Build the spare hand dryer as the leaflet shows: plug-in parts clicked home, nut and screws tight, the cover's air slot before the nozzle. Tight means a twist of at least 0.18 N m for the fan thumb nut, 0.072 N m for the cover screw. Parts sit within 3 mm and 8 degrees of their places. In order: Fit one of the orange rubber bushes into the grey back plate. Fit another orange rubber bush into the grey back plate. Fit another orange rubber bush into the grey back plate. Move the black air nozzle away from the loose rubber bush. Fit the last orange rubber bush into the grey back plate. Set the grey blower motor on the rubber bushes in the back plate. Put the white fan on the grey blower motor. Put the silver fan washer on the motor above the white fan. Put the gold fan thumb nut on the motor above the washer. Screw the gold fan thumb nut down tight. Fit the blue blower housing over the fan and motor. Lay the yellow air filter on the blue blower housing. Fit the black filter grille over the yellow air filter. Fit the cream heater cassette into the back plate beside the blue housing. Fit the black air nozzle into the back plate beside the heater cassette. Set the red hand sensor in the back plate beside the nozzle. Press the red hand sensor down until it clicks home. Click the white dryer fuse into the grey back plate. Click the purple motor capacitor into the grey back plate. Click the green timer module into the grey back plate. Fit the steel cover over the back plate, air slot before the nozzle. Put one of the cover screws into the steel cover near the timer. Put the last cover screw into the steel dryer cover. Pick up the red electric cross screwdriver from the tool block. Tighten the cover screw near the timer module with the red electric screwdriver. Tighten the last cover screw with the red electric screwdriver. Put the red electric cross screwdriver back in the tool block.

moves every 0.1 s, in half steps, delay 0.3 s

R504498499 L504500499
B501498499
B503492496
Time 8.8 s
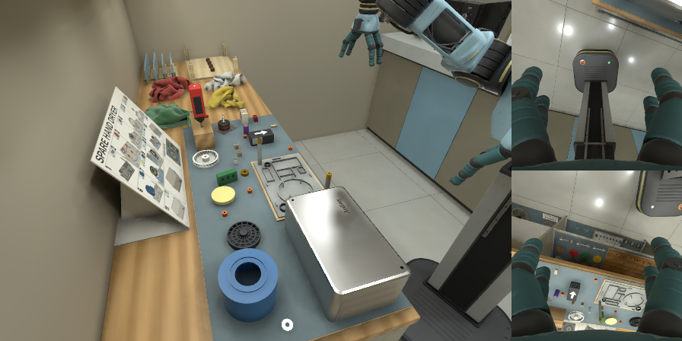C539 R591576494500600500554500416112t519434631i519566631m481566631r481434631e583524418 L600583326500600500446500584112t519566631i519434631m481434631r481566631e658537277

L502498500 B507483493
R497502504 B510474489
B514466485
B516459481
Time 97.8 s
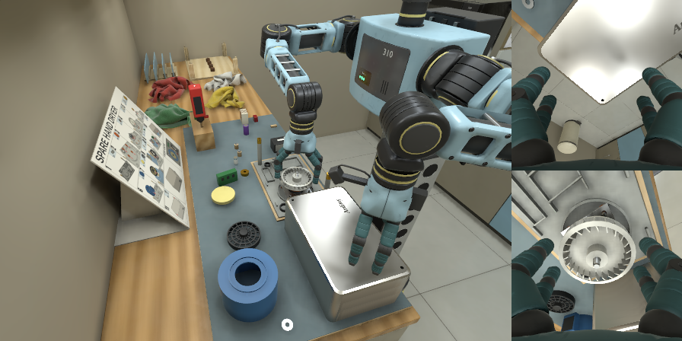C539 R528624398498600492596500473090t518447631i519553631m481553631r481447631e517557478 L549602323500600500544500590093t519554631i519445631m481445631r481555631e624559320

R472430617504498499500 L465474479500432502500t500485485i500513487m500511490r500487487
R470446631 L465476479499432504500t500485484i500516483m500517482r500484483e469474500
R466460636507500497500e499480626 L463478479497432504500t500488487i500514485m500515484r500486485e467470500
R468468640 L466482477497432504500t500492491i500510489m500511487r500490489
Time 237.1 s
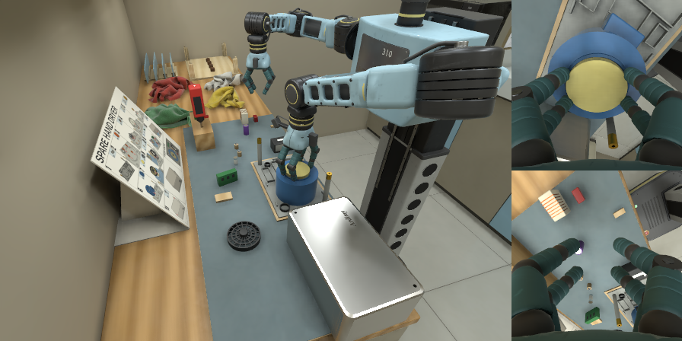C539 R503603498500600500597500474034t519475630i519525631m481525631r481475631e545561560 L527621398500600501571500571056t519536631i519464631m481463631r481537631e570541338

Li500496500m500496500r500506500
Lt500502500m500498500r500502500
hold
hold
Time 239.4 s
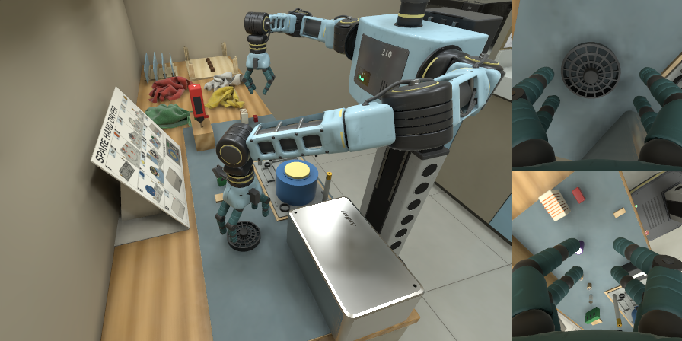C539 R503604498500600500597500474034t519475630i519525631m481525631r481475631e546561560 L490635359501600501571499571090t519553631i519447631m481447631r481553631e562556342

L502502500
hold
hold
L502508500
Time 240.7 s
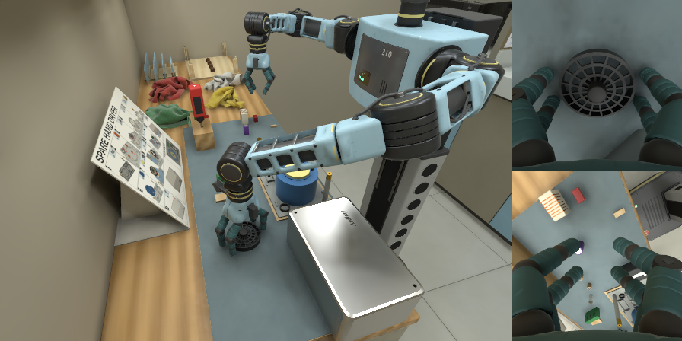C539 R503603498500600500597500474034t519475630i519525631m481525631r481475631e546561560 L490642358500600500571500571090t519553631i519447631m481447631r481553631e561560344

Lt500495500i500505500m500504500r500495500
Li500505500m500504500r500495500
Lt500487500i500520499m500520499r500480499
Lt500478498i500535495m500535495r500465495
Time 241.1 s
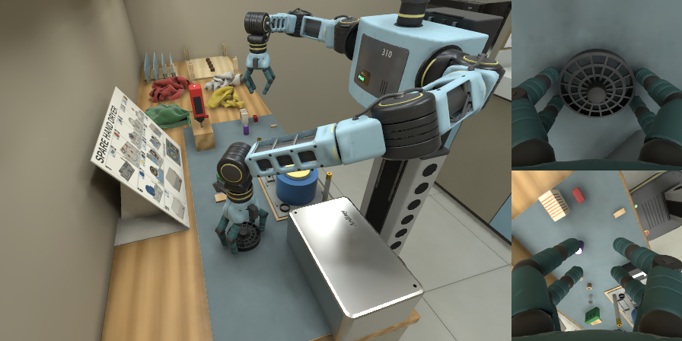C539 R503603498501600500597500474034t519475630i519525631m481525631r481475631e546561560 L490642358500600500571500571078t519547631i519453631m481453631r481547631e561560344

Lt500477498i500537494m500536494r500463494
Lt500482499i500530496m500529496r500470496
Lt499487500i500523498m500522498r500478498
Lt499490500i500518499m500517499r500483499
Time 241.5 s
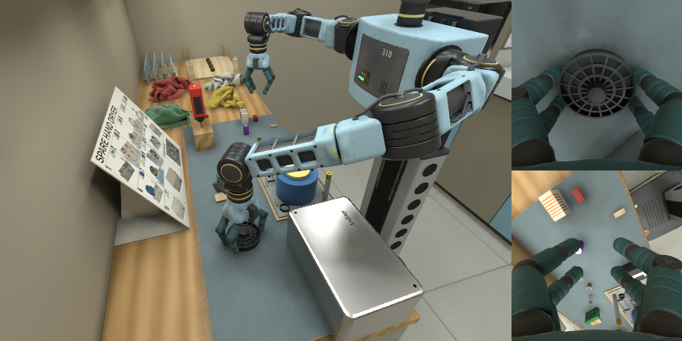C539 R503603498500600500597500474034t519475630i519525631m481525631r481475631e546561560 L490642358500600500571500571072t519544631i519456631m481456631r481544631e561560344

Lt499493500i500514499m500513499r500486499
Li500513500m500512500r500487500
hold
Li500514500
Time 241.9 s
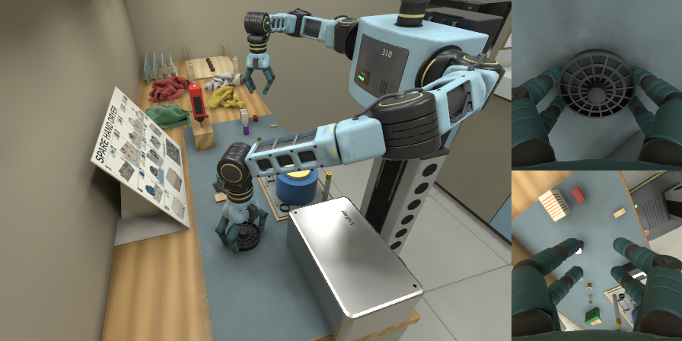C539 R503603498501600500597500474034t519475630i519525631m481525631r481475631e546561560 L490642358500600500571500571072t519544631i519456631m481456631r481544631e561560344

L504484501t500491500i500516499m500515499r500485499
L506460503i500517499m500516499r500484499
L514430513
L529404528m500515499
L550396550i500516499r500485499
L567400567
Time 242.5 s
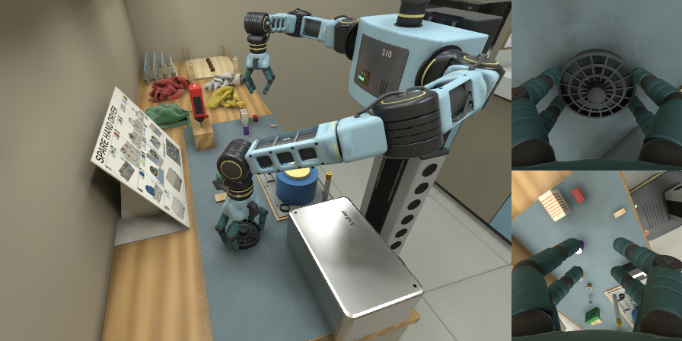C539 R503604498501600500597499474034t519475630i519525631m481525631r481475631e546561560 L490639358500600500571500571072t519544631i519456631m481456631r481544631e561559343

L582418582i500515500m500513500e539444479
L591434592t499492501i500514500r500486500e533448486
L595450599t499492500
L599464604
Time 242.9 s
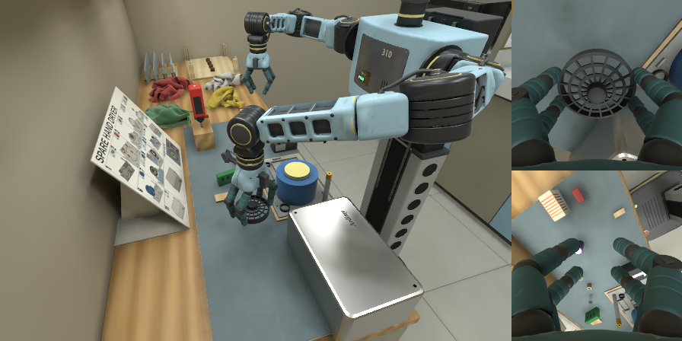C539 R503603498501600500597499474034t519475630i519525631m481525631r481475631e546561560 L497623366499600499571501571072t519544631i519456631m481456631r481544631e566550339

L601478604t500489500i500519499m500518499r500481499
L599492602t500488500i500521499m500520499r500480499
L587506589i500520499m500519499e494484511
L569518568
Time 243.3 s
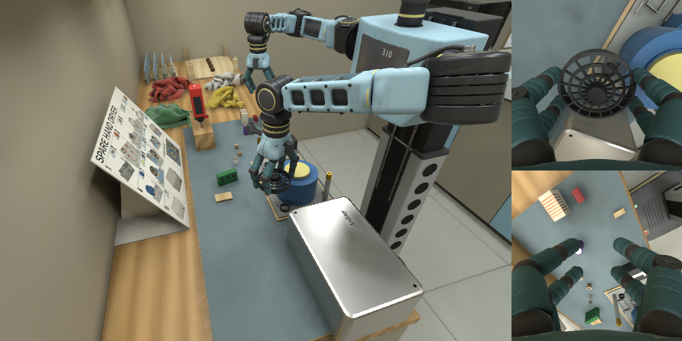C539 R503603498501600500597499474034t519475630i519525631m481525631r481475631e545561560 L514615384499600499571502571072t519544631i519456631m481456631r481544631e572541337

L545522543
L524518523t500489500i500519499m500518499r500482499
hold
hold
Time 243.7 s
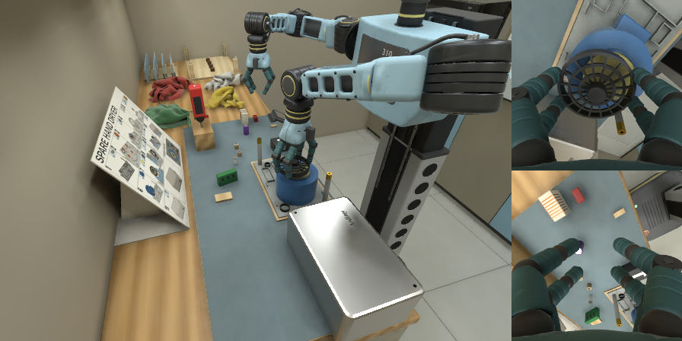C539 R503603498501600500597499474034t519475630i519525631m481525631r481475631e545561560 L525616396499600499571501571072t519544631i519456631m481456631r481544631e571539338

hold
hold
L504500499t499490500i500518499m500517499
L504502499502500500500
L504504499
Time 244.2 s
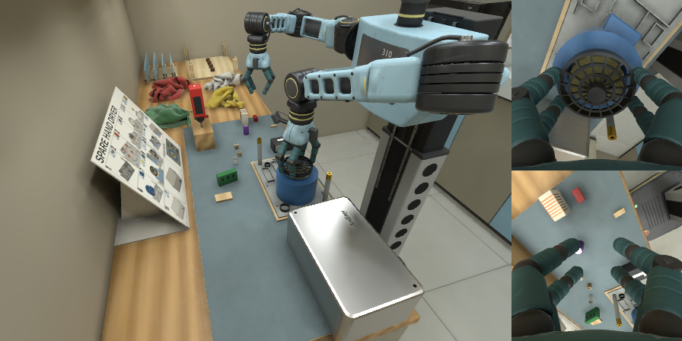C539 R503603498500600500597500474034t519475630i519525631m481525631r481475631e545561560 L527618398500600500571500571072t519544631i519456631m481456631r481544631e570540339

L504508499
L502514498
L502518498
L502514498
hold
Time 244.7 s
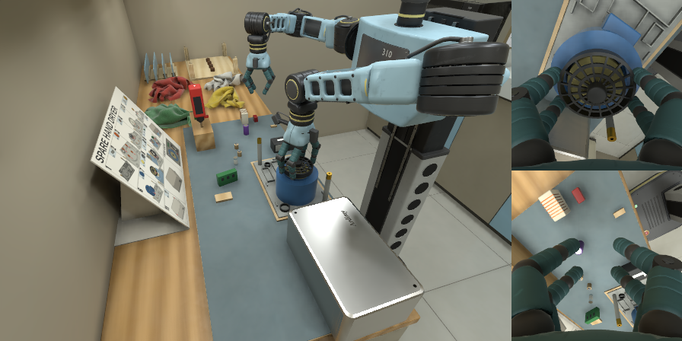C539 R503603498500600500597500474034t519475630i519525631m481525631r481475631e545561560 L528619398500600500571500571072t519544631i519456631m481456631r481544631e571540338

hold
hold
hold
Lt500492500i501514500m501514500r501486500
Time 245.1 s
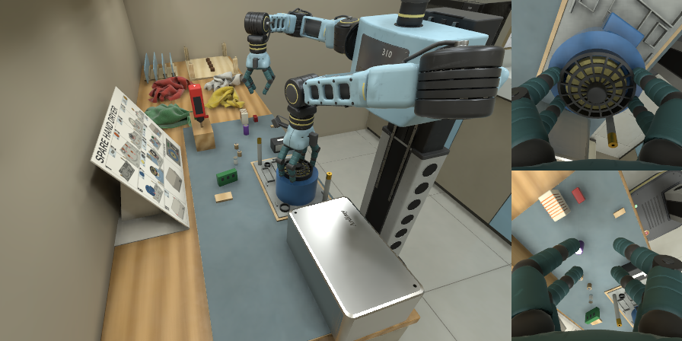C539 R503603498501600500597500474034t519475630i519525631m481525631r481475631e545561560 L528621398500600500571500571072t519544631i519456631m481456631r481544631e570541338

Lt500497500i500505500m500505500r500495500
Lt500501500i500499500m500499500r500501500
Lt500503500i500497500m500497500r500503500
Lt500505500i500496500m500495500r500505500
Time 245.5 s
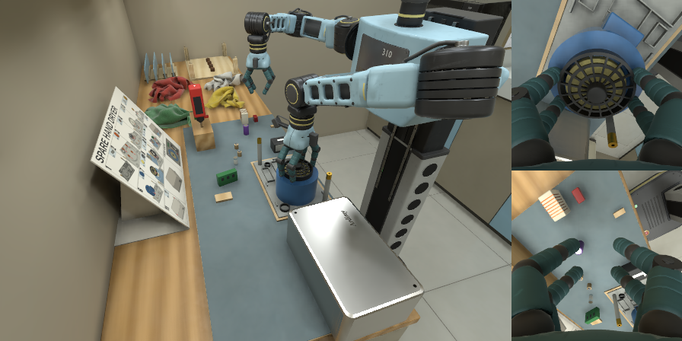C539 R503603498500600500597500474034t519475630i519525631m481525631r481475631e545561560 L528621397500600500571500571072t519544631i519455631m481456631r481544631e570541338

Lt500506500i500495500m500494500r500506500
Lt500504500m500496500r500504500
Li500498500
hold
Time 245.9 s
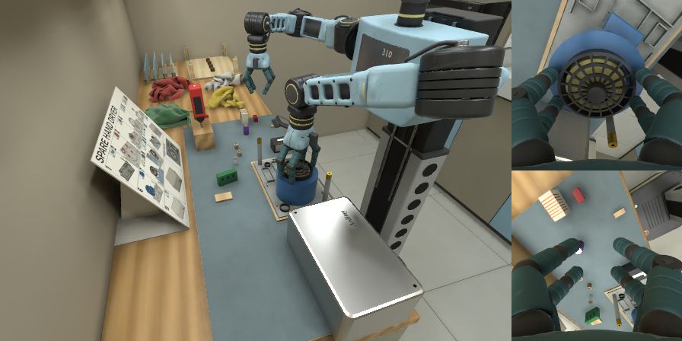C539 R503603498501600500597500474034t519475630i519525631m481525631r481475631e545561560 L528621397500600500571500571080t519548631i519452631m481452631r481548631e570541338

hold
L502488498
L502478500
L504472501
L504474501
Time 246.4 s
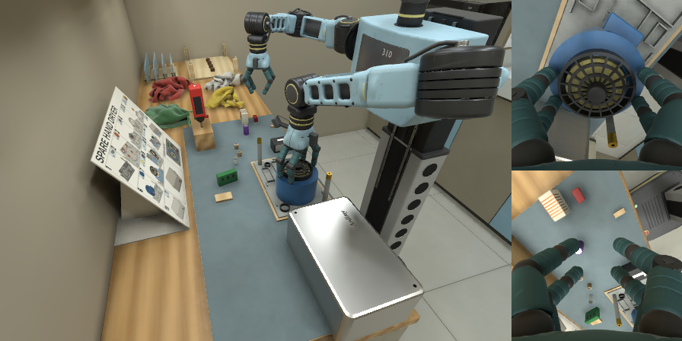C539 R503603498501600500597500474034t519475630i519525631m481525631r481475631e545561560 L528621397500600500571500571086t519551631i519449631m481449631r481551632e570541338

L502482498
hold
L502496498
Lt500494500i500505500m500505500r500495500
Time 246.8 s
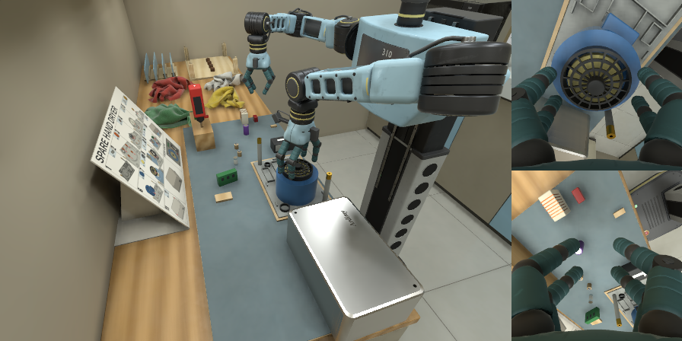C539 R503603498501600500597500474034t519475630i519525631m481525631r481475631e545561560 L528617398500600500571500571086t519551631i519449631m481449631r481551632e571540338

Lt500488500i500511500m500511500r500489500
Lt500488500i500511500
Lt500495500i500509500m500509500r500490500
Lt500496500i500504500m500504500r500496500
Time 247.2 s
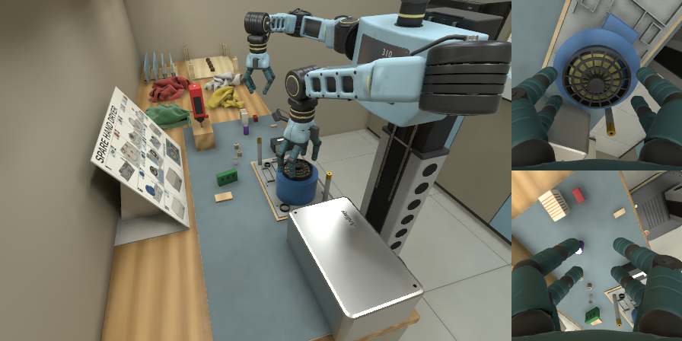C539 R503603498501600500597500474034t519475630i519525631m481525631r481475631e545561560 L528616398500600500571500571080t519548631i519452631m481452631r481549632e571540338

Li500503500m500503500r500496500
Lt500494499i500508499m500508499r500492499
Lt500499500i500501500m500501500r500499500
hold
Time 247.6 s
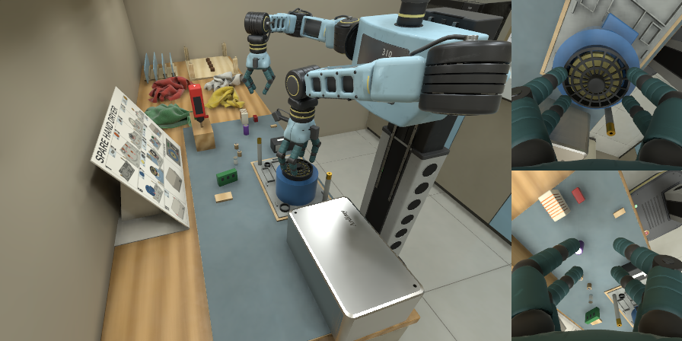C539 R503603498500600500597500474034t519475630i519525631m481525631r481475631e545561560 L528616398500600500571500571061t519539631i519461631m481461632r481539632e571539338

L502504498i500498500m500498500r500502500
L502510498
L502520498
L502526500
L502526500
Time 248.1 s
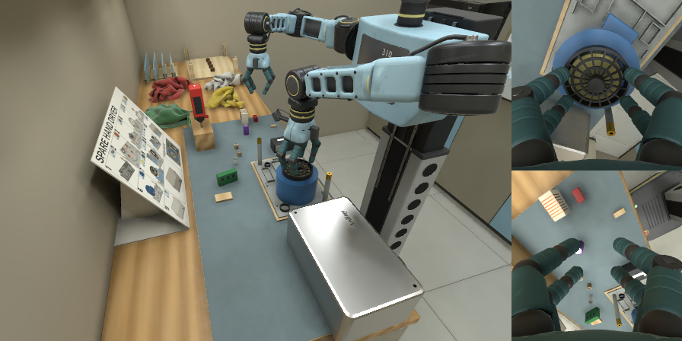C539 R503603498500600500597500474034t519475630i519525631m481525631r481475631e545561560 L528617398500600500571500571057t519537631i519463631m481463631r481537631e571540338

L502528500
hold
hold
Lt499501500r500501501
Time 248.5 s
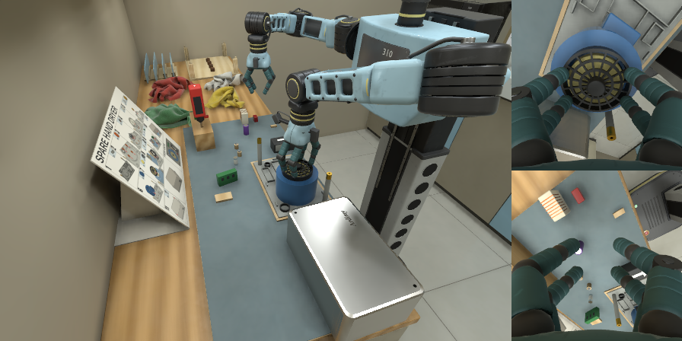C539 R504603498500600500597500474034t519475630i519525631m481525631r481475631e545561560 L528618398499600500571501571058t519537631i519463630m481462631r481536631e571540338

L500522498i500501502r500502501
L500512498t499501500m500502500
L500498498
L502484498i500501502e504488503
L502474498t500501501
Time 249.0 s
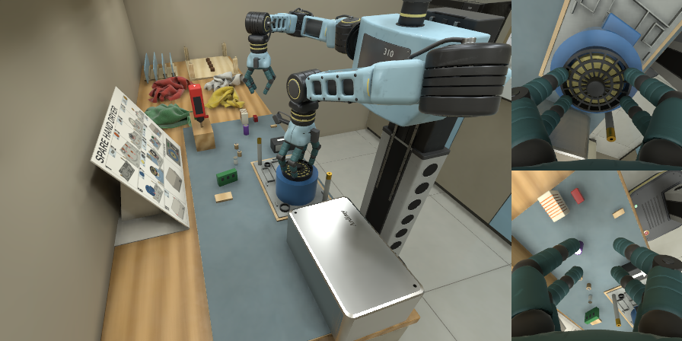C539 R504603498500600500597500474034t519475630i519525631m481525631r481475631e545561560 L528618398498600500570501571058t518537631i519463630m481462631r481536631e570541338

L504474499
Lt501500500i500500499m500499500r500499500
hold
Lt500499500i500499499
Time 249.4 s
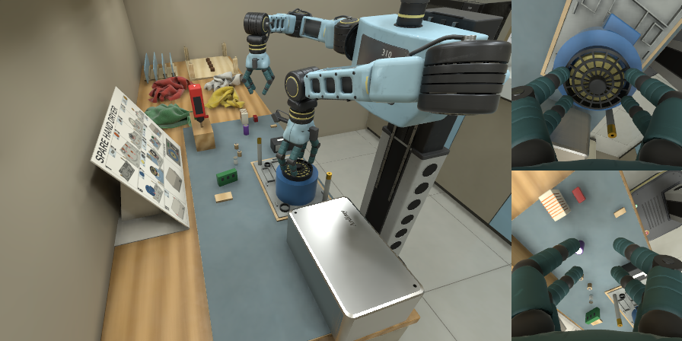C539 R503604498501600500597499474034t519475630i519525631m481525631r481475631e545561560 L527616397500600500571500571058t518538632i519464632m481464631r481538631e571539338

hold
L500500500
R500500502500506500500t500487500i500513500m500513500r500487500 L503486494
R496502509500518500500 L507464485
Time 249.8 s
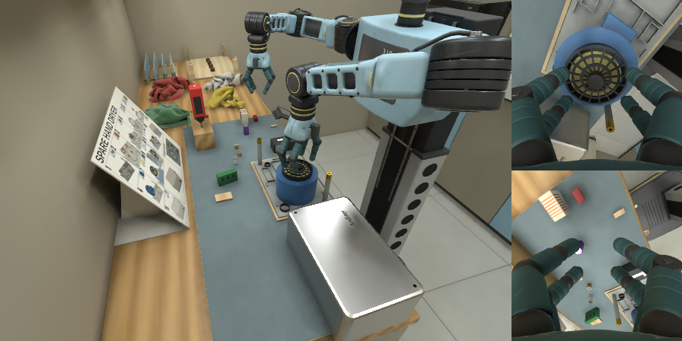C539 R503603498500600500597500474034t519475630i519525631m481525631r481475631e545561560 L528615397500600500571500571058t519537631i519463631m481463631r481537631e572538338

R490504519500536500500t500490500r500489500 L516448458
R483508527500552500500m500505500 L526440426
R480512533500564500500 L536448393
R477518534502570500500 L542458374e611520437
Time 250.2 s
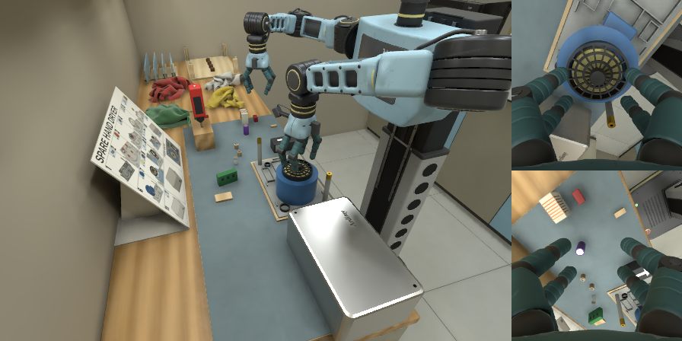C539 R502604499501600500595499469055t519464631i519535631m481535631r481466631e546561560 L528612396500600500571500571058t518537631i519463631m481463631r481537631e573538337

R475522536502574500500 L546472362e616532444
R473528538502574500500 L546482360498500498500e615540452
R472538540502574500500 L546490360
R474550540502574500500 L546496360
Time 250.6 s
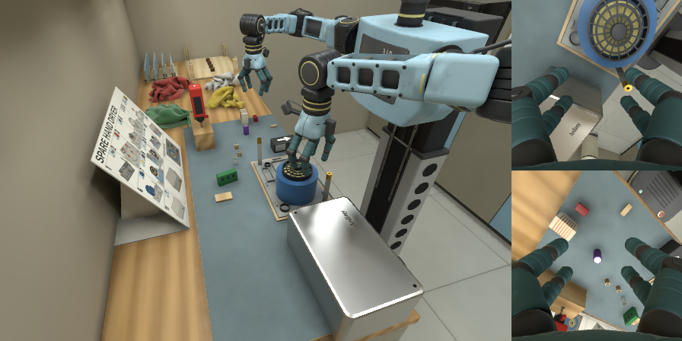C539 R499606504501600500579499439059t519462631i519538631m481538631r481463631e548561561 L533603380499600501571500571058t518537631i519463631m481463631r481537631e587539328

R477566538502570502500 L547500358
R479584535500564502500 L549502359
R483590525500548502500 L549504359
R491584517500530502500 L548506362
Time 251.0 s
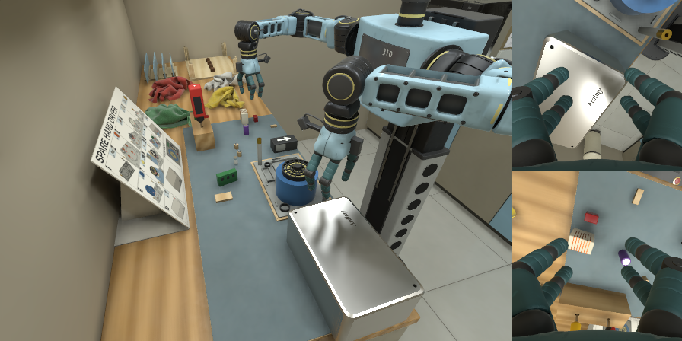C539 R494613510501600500547499412059t519462631i519538631m481538631r481462631e549562562 L540602357499600501571499571058t518537631i519463631m481463631r481537631e605547321

R497562507 L541508377
L535508399
R502514500 L525506429
hold
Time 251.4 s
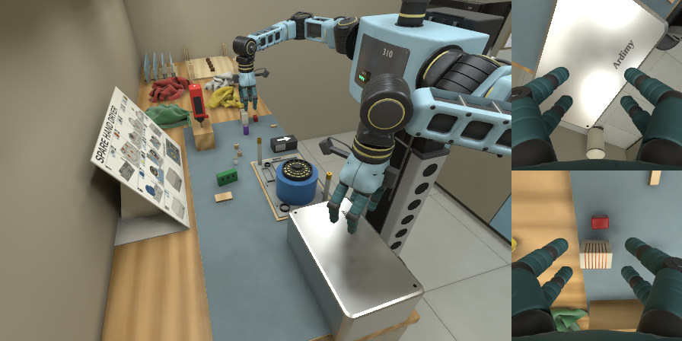C539 R491628514501600500522499402060t519462631i519538631m481538631r481462631e550564563 L547602333499600502571499571058t518537631i519463631m481463631r481537631e622558320

L507502483
R502500502500500500500
hold
hold
